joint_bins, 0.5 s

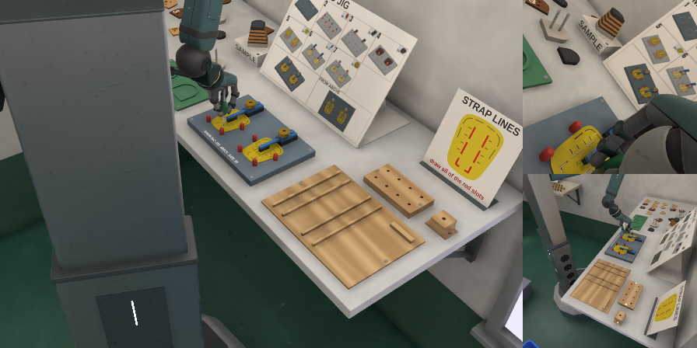R joints 46 82 119 -58 0, 322 -254 896, 0 0 -100, 69 -73 0, 2, tips 15 38 124, 24 52 125, 6 57 125. Torso joints 954. Base. Camera -922 -91 1823, 72 -15 -67, -19 -98 2

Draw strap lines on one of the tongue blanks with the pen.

128 130 126 128 128 0 128 128 128 128 128 128 128 128 128 128 128 128 128
